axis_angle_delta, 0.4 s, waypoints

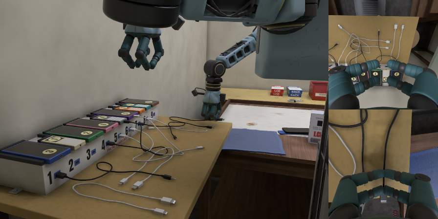R 311 -341 867, 4 0 -100, -10 -99 0, 0, tips 19 -4 110, 19 7 110, -19 6 108, -19 -6 108. L 364 194 1128, 7 0 -100, -1 100 0, 12, tips 19 14 109, 19 -14 109, -19 -14 109, -19 15 109. Base. Camera 79 779 1199, 36 -90 -24, -93 -37 -1

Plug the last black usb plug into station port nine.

right position: 0.0 0.0 0.4; rotation: 0.40 0.88 0.24 0.6; thumb: 0.0 0.6 -0.5; index: 0.0 -1.0 -0.7; middle: 0.0 -0.5 -0.4; ring: 0.0 0.6 -0.4
left position: 0.0 0.0 0.0; rotation: 0.00 0.85 0.52 0.3; gripper: 1.3; thumb: 0.0 0.0 0.0; index: 0.0 0.0 0.0; middle: 0.0 -0.1 0.0; ring: 0.0 0.0 0.0
base: 0.0 0.0 0.0
